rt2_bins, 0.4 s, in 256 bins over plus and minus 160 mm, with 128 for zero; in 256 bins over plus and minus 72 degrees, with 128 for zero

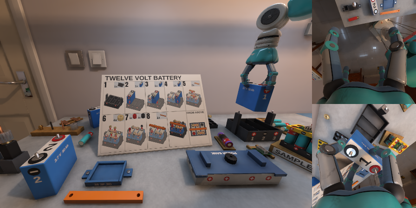R 245 -614 228, 0 -1 -100, -73 68 -1, 103, tips 0 -55 123, 24 0 122, 0 61 123, -25 0 122. L 444 174 507, 0 0 -100, 0 -100 0, 126, tips 0 73 123, 73 0 123, 0 -73 123, -73 0 123. Base. Head -37 17. Camera 151 -57 276, 76 -58 -30, -60 -80 0

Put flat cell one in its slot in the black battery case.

0 126 130 122 128 128 139 77 128 128 128 128 128 128 128 128 128 128 128 128 128 128 128 128 128 128 0 128 128 128 128 128 128 128 128 128 128 128 128 128 128 128 128 128
